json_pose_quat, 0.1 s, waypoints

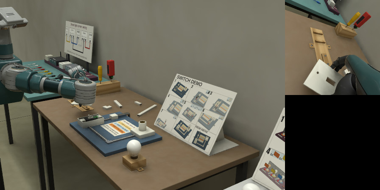R 435 -12 61, 0 -1 -100, 66 76 0, 68, tips 15 4 125, 24 87 125, 6 87 125, -10 42 56, -22 42 51. Base. Camera -222 -1759 688, 49 81 -31, 85 -52 -1
{"arm": {"position": [0.435, -0.012, 0.061], "rotation": [0.003, 0.350, 0.937, -0.002], "gripper": 0.068, "thumb": [0.015, 0.004, 0.125], "index": [0.024, 0.087, 0.125], "middle": [0.006, 0.087, 0.125], "ring": [-0.010, 0.042, 0.056], "little": [-0.022, 0.042, 0.051]}, "base": [0.000, 0.000, 0.000]}

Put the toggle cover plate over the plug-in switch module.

{"arm": {"position": [0.420, -0.096, 0.070], "rotation": [0.003, 0.198, 0.980, -0.004], "gripper": 0.055, "thumb": [0.016, 0.033, 0.123], "index": [0.023, 0.072, 0.124], "middle": [0.006, 0.071, 0.123], "ring": [-0.011, 0.042, 0.056], "little": [-0.021, 0.041, 0.052]}}
